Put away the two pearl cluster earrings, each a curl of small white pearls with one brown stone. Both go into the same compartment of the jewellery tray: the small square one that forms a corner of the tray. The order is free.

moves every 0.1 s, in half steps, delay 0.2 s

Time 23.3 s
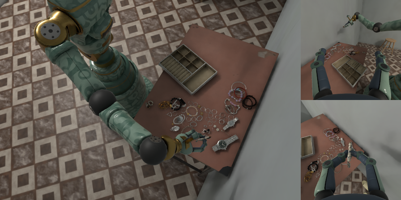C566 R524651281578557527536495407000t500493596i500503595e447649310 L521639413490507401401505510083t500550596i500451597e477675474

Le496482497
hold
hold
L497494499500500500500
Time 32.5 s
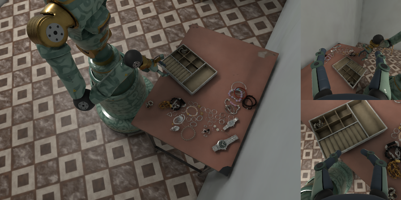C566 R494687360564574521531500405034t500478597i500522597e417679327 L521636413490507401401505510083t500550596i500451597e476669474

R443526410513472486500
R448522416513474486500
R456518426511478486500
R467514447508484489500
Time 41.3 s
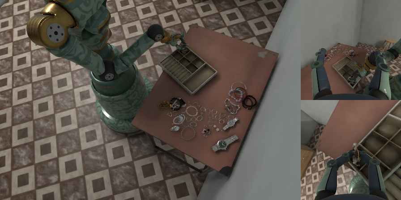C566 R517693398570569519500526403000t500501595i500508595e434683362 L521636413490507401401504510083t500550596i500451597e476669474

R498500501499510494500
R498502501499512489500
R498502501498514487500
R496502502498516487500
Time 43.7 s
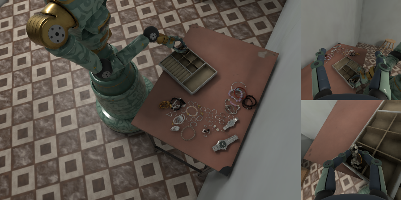C566 R518699398583555499482524405007t500493595i500512596e429686365 L521636413490507401401504510083t500550596i500451597e476669474

R497496499t500498500
R497492499t500499500i500501500
R499488498
R500484500
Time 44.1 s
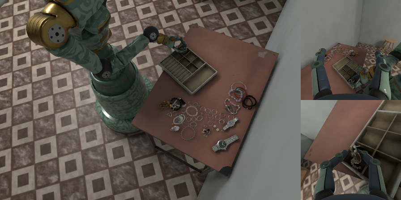C566 R517699398583555499482524405011t500489596i500511597e429686365 L521636413490507401401504510083t500550596i500451597e476669474

R498480501
R497476499
R496470497i500499500
R494462496
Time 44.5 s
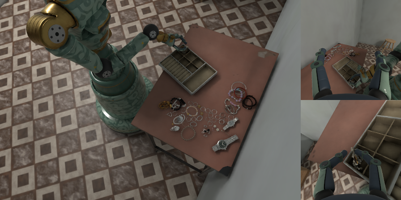C566 R518696398583555499482524405012t500489596i500512597e429686366 L521636413490507401401504510083t500550596i500451597e476669474

R486452489e507498492
R475444477e502500481
R468446469
R466452468
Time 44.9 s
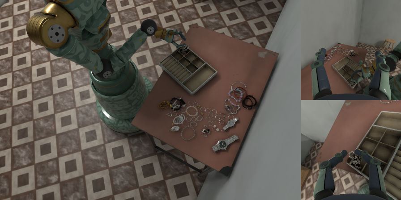C566 R516687396583555499482524405012t500489596i500511597e430685365 L521636413490507401401504510083t500550596i500451597e476669474

R468462472
R476472479
R486484485
R492492493
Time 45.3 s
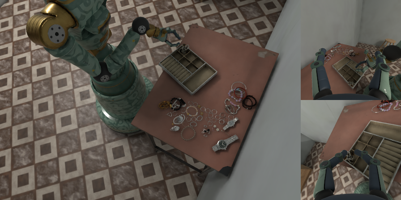C566 R509678390583555499482524405012t500489596i500511597e428686361 L521636413490507401401505510083t500550596i500451597e476669474

hold
R498498501
hold
R502502504498500501500t500491500i500509500
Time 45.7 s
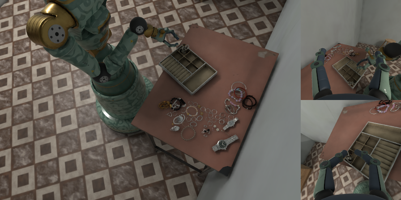C566 R508676389583555499482524405012t500489596i500511597e427686360 L521636413490507401401504510083t500550596i500451597e476669474

R506508508492500502500
R512516514484500504500
R516524519479500504500e522492509
R520530526475500504500e527488513
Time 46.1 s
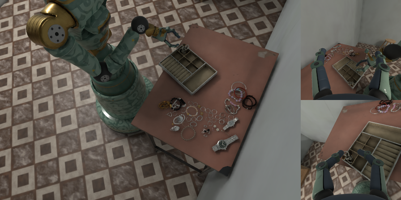C566 R509678390583556496482520404026t500481596i500518597e428686361 L521636413490507401401505510083t500550596i500451597e476669474

R524536530471500504500e531486520
R527538531469500505500
R526536529470500506500e535480525
R520538526476500506500e535480511
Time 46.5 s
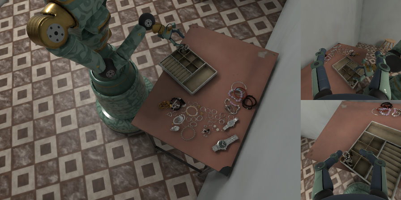C566 R515685396581557484482499402029t500480596i500520597e434684364 L521636413490507401401504510083t500550596i500451597e476669474

R512544514485500501500e523486502
R505540506491500500500e510494502
R499528503
R498516501
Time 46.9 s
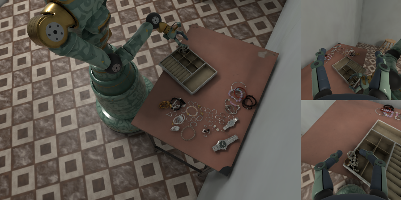C566 R519695400579556475482483403029t500480596i500520597e440680367 L521635413490507401401505510083t500550596i500451597e476669474

hold
R497502499
hold
hold
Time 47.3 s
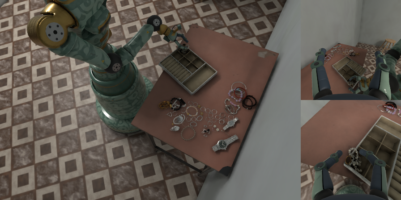C566 R519698401579556475482482403029t500480596i500520597e440680368 L521636413490507401401505510083t500550596i500451597e476669474

hold
R496498493
R495498487
R494498483
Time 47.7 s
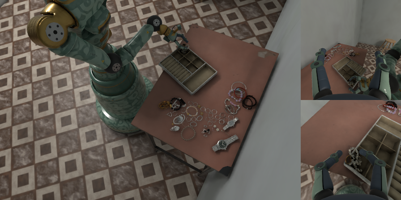C566 R519698401579556475482482403029t500480596i500520597e440680368 L521636413490507401401505510083t500550596i500451597e476669474

R493498486
R493498486
R493498486
R493498486
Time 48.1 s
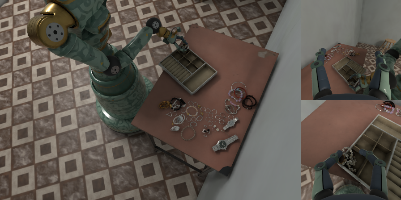C566 R518698397579556475482482403029t500480596i500520597e439681365 L521636413490507401401505510083t500550596i500451597e477669474

R493498486
R495500485
R495502485
R494502488
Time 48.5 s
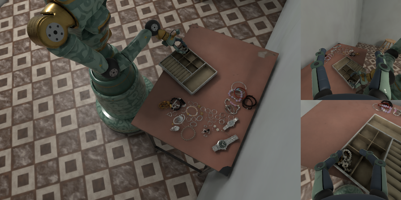C566 R517698394579556475482482403029t500480596i500520597e437682363 L521636413490507401401504510083t500550596i500451597e476669474

R495500489
R497486495
R496470497e511494495
R492452497
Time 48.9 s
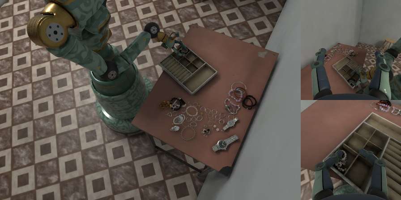C566 R517698392579556475482482403029t500480596i500520597e436683361 L521636413490507401401505510083t500550596i500451597e476669474

R486440494
R481432489
R478434487e509494491
R481450489
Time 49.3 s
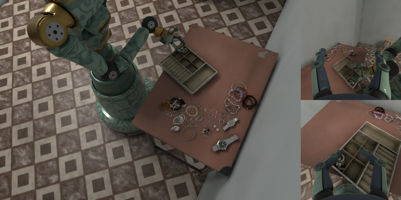C566 R515688391579556475482483403029t500480596i500520597e437682360 L521636413490507401401505510083t500550596i500451597e476669474

R487466491
R491480496
R495490498
hold
